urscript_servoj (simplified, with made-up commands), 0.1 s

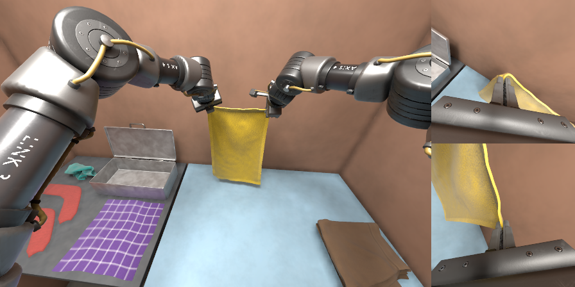R joints 119 10 -123 65 -49 -5 -121, 810 -155 1372, 77 0 -64, 64 0 77, 3. L joints 126 -3 -144 66 -36 5 -167, 805 103 1371, 77 0 -64, 26 -92 31, 3. Torso joints 927. Base. Head 6 34. Camera 138 9 1641, 82 8 -57, 10 -100 0
right: servoj([2.0762, 0.1685, -2.1475, 1.1290, -0.8521, -0.0844, -2.1049])
right: rq_move(248)
left: servoj([2.1928, -0.0522, -2.5197, 1.1461, -0.6198, 0.0916, -2.9217])
left: rq_move(248)
set_torso([0.927])
set_base([0.000, 0.000, 0.0000])
set_head([0.0998, 0.6016])

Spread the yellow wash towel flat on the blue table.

right: servoj([2.0151, 0.1475, -2.1677, 1.0518, -0.7797, -0.1164, -2.1372])
right: rq_move(255)
left: servoj([2.1233, -0.0648, -2.5426, 1.0728, -0.5798, 0.0467, -2.9374])
left: rq_move(242)
set_base([0.000, 0.000, -0.0001])
